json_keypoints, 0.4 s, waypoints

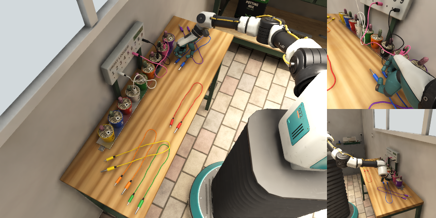R 375 -573 44, 1 39 -92, 100 5 3, 10, tips 17 29 106, 17 65 108, 7 43 74, -10 40 66, -21 39 60. Base. Camera 421 337 1064, 4 -50 -86, -100 -6 -1
{"arm": {"points": [373.7, -620.3, 154.2, 360.1, -573.9, 43.3, 390.2, -572.5, 44.3], "thumb": [17.1, 28.9, 106.2], "index": [17.5, 65.2, 107.6], "middle": [6.7, 43.0, 73.8], "ring": [-9.8, 40.3, 66.0], "little": [-21.4, 39.2, 59.5]}, "base": [0.0, 0.0, 0.000]}

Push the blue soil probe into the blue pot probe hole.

{"arm": {"points": [367.5, -647.3, 137.5, 354.1, -591.8, 30.8, 384.9, -593.3, 30.6], "thumb": [16.5, 29.0, 105.9], "index": [17.8, 65.6, 107.7], "middle": [6.7, 43.1, 74.0], "ring": [-9.8, 41.2, 65.4], "little": [-21.3, 39.1, 60.0]}, "base": [0.4, -0.1, 0.001]}
